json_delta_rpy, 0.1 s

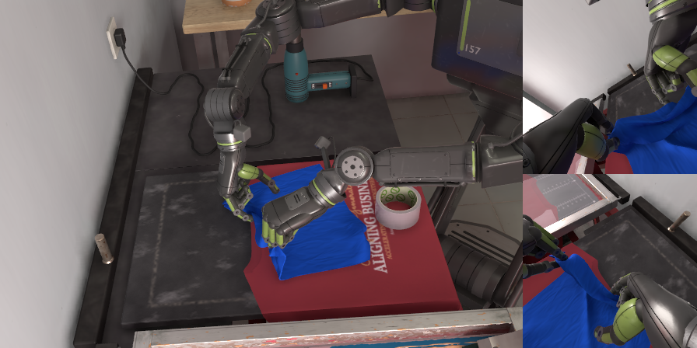R 567 -238 70, -39 50 -78, 83 -18 -53, 42, tips 15 8 125, 15 85 125, 6 44 74, -10 40 66, -22 39 59. L 646 -125 95, 23 -14 -96, -82 50 -27, 0, tips 16 -33 124, 18 -51 126, 7 -45 63, -10 -43 56, -22 -42 51. Camera 1164 428 946, -50 -55 -66, -68 72 -8

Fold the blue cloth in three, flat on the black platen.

{"right": {"position": {"x": 0.8, "y": 0.1, "z": -0.7}, "rotation": {"roll": 0.3, "pitch": -0.1, "yaw": 0.0}, "grip": 0.41, "thumb": {"thumb_x": 0.0, "thumb_y": 2.1, "thumb_z": 0.0}, "index": {"index_x": 0.0, "index_y": -3.0, "index_z": 0.0}}}
